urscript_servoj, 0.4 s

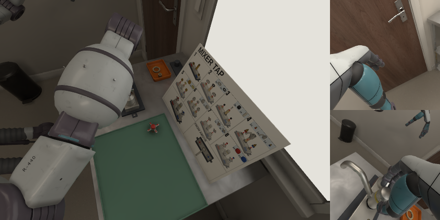R joints 135 46 -87 96 124 -73 -49, 723 -101 143, 2 0 -100, -13 99 0, 42, tips 21 27 153, 34 89 155, 9 89 154. L joints 90 67 -19 108 69 -96 24, 706 475 204, 0 0 -100, -100 0 0, 119, tips 22 14 152, 30 -130 154, 6 -130 154. Torso joints 280. Base. Camera 691 -611 618, 23 47 -85, 91 -41 2
servoj([2.3562, 0.7981, -1.5159, 1.6764, 2.1598, -1.2677, -0.8576]) # right
rq_move(166) # right
set_thumb([0.021, 0.027, 0.153]) # right
set_index([0.034, 0.089, 0.155]) # right
set_middle([0.009, 0.089, 0.154]) # right
servoj([1.5772, 1.1695, -0.3370, 1.8888, 1.2026, -1.6786, 0.4255]) # left
rq_move(0) # left
set_thumb([0.022, 0.014, 0.152]) # left
set_index([0.030, -0.130, 0.154]) # left
set_middle([0.006, -0.130, 0.154]) # left
set_torso([0.280])
set_base([0.000, 0.000, 0.0000])

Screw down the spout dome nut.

servoj([2.3247, 0.7476, -1.4904, 1.6017, 2.2187, -1.3886, -1.0395]) # right
servoj([1.5643, 1.1722, -0.3363, 1.8898, 1.2019, -1.6690, 0.4262]) # left
set_torso([0.284])
set_base([0.000, 0.000, -0.0005])
